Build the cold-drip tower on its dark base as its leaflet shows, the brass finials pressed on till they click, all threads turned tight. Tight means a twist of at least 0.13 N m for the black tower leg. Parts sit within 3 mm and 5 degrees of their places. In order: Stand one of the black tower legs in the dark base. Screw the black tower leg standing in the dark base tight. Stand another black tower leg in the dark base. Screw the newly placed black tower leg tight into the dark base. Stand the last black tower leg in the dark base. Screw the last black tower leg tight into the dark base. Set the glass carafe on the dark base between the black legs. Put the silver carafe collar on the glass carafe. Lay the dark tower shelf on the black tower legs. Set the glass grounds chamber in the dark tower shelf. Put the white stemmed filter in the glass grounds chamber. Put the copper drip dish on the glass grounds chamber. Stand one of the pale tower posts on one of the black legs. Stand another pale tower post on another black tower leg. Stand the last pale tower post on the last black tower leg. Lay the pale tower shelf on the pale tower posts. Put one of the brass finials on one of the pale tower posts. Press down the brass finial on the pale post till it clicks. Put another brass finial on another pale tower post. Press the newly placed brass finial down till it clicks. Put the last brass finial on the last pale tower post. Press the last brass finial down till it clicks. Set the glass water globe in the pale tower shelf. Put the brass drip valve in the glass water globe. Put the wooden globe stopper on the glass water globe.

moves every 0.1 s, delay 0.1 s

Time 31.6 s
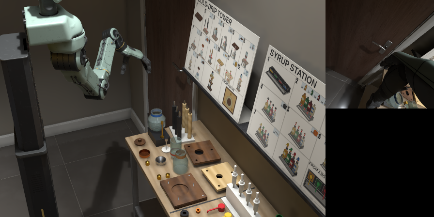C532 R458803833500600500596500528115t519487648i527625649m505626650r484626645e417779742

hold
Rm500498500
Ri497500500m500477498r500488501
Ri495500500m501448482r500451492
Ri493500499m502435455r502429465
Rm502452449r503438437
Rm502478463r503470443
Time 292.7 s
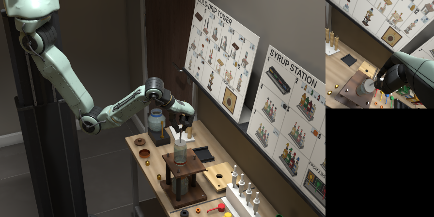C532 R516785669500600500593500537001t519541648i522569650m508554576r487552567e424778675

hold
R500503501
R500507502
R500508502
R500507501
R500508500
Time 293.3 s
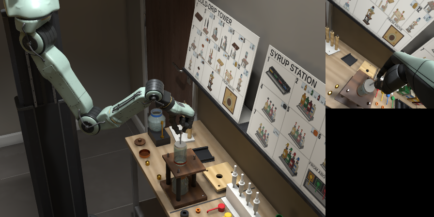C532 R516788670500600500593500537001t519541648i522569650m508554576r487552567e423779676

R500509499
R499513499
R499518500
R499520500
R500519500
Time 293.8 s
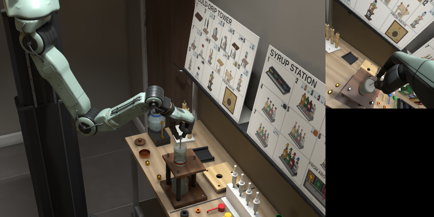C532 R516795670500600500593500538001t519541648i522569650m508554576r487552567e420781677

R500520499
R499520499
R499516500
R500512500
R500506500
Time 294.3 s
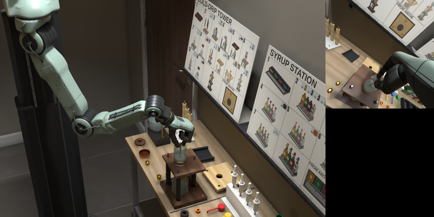C532 R516805670500600500593500537001t519541648i522569650m508554576r487552567e416783678

R500501500t502509498
hold
hold
hold
Rt501505499i501495499
Rt499500500i500499500
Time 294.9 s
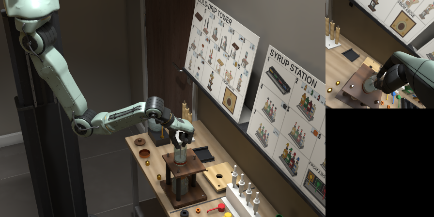C532 R516806670500600500593500537001t520541648i522569650m508554576r487552567e415783678

Rt500499500i500501500
hold
Rt501499500i500501500
Ri500502500
Rt500498500i499503500
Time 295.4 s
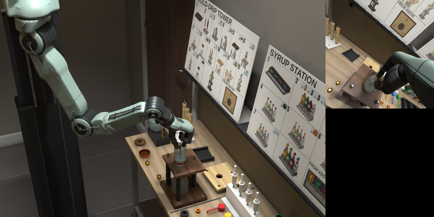C532 R516806669500600500593500537004t519540649i522570650m508554576r487552567e415783678

hold
Rt500497500i499503500
Rt500497500i499504500
hold
Rt500497500
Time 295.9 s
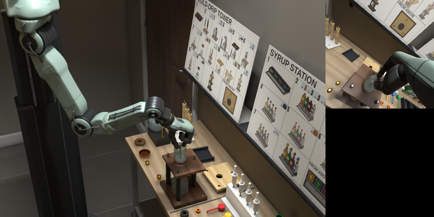C532 R516806669500600500593500537004t520539648i521571649m508554576r487552567e415783678

Ri499504501
Rt500497501i499505502m500498514r500496512
Rt500501500i500501500m500498513
Rt500505499i500497499m500499508r500498508
Rt501507499i501494499m500500496r500501497
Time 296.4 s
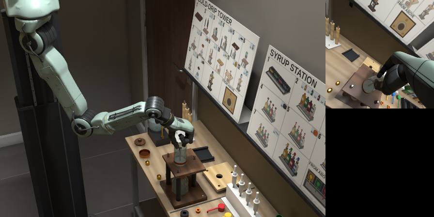C532 R516806669500600500593500537003t520540648i521572649m508552588r487548577e415783678

R500496500t500503500i500498500m500500497r500501496
R500488500t500487502i499513502m499500500r500500499
R499483501t499471502i498527502r500499505
R497484504t500469501i498531501m500500503r500499506
R493489513500498501500m500500503
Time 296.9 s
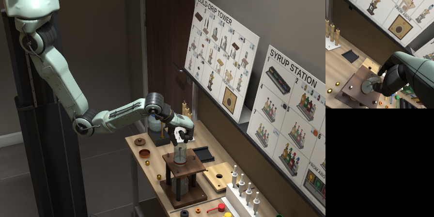C532 R516801670500600500593500537024t520527649i520586651m508552586r487548577e416783678

R486497525500494501500m500500503
R480506534501491500500
R477515540501488500500
R476522540500486500500
R476527538500485500500
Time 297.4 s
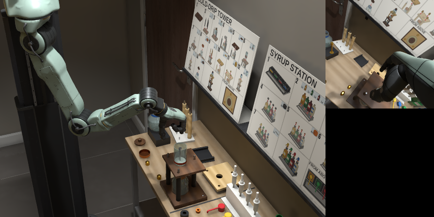C532 R506804687500600500586500552046t520511649i520601650m508552589r487548580e410786683

R477531537500485500500
R478533536500485500500
R478534535500484500500
R478535534501485500500
R479536532501486500500
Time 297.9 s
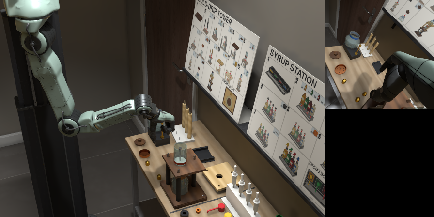C532 R494821707501600499567501574046t520511649i520601650m508552589r487548580e397790689

R480537532500486500500
R480537532500486500500
R479537532501487500500
R479537532501489500500
R480535531501490500500
